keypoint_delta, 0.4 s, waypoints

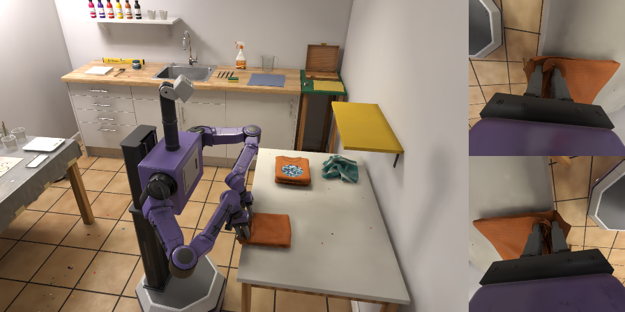R 46 1064 1034, 31 95 -5, -94 31 15, 22. L 68 1065 1167, 31 95 -5, 94 -31 -15, 22. Base. Camera 1094, 0 53 85, 100 0 0

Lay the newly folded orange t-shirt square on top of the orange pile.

R499500500499501500499500500 L499500499500501502500501502 B500500500
